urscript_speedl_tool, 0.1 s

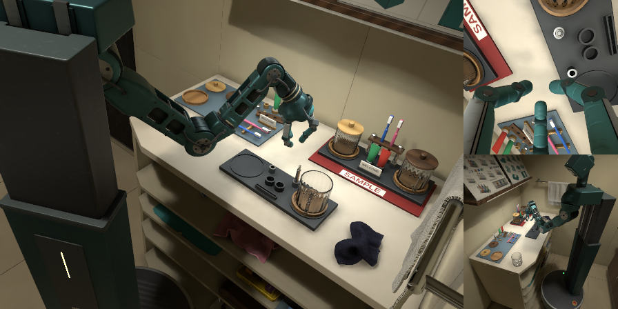R 244 683 930, 15 99 6, -99 14 9, 28, tips 0 -22 152, 19 11 152, -19 11 152. Base. Camera 821, 5 63 77, 100 -8 0

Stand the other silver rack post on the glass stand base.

speedl(in_tool([-0.251, 0.057, -0.001, 0.06, -0.09, -0.44]), a=5)
rq_move(207)
set_thumb([0.000, 0.000, 0.000])
set_index([0.000, 0.000, 0.000])
set_middle([0.000, 0.000, 0.000])
set_base([0.000, 0.000, 0.00])
